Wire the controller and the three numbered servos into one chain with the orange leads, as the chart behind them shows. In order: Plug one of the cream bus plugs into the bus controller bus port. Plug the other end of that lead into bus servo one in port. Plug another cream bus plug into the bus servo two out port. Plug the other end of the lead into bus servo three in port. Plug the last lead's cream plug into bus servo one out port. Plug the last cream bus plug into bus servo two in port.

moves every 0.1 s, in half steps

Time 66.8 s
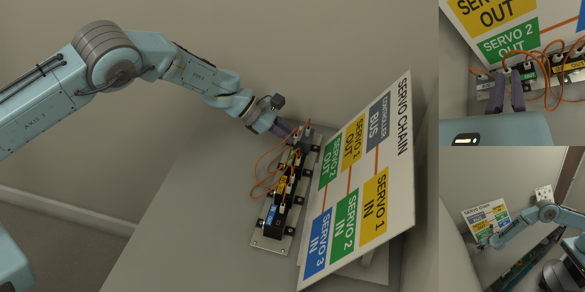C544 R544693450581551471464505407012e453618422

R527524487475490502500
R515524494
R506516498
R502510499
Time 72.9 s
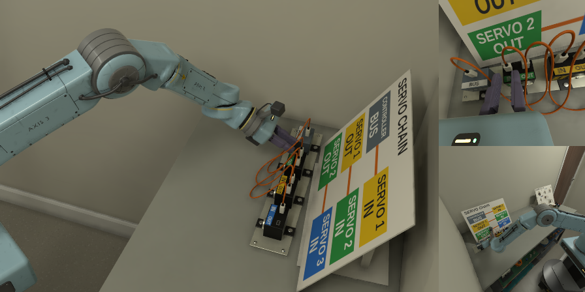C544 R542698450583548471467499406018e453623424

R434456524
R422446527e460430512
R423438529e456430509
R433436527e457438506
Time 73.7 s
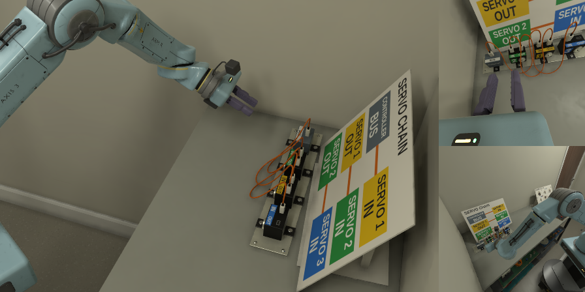C544 R519678458583548471467499406025e438600427

hold
hold
hold
hold
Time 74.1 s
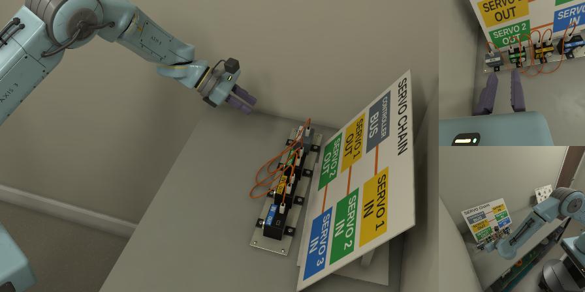C544 R519678458583548471467499406025e438599427

hold
hold
hold
hold
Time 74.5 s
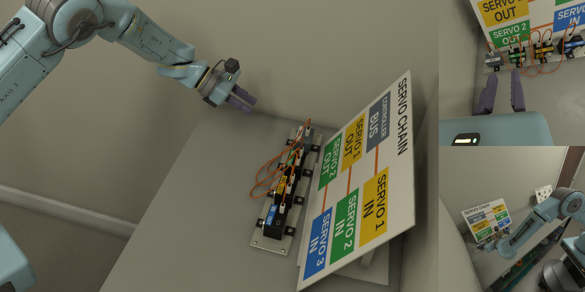C544 R519678458583548471467499406025e438599427

done
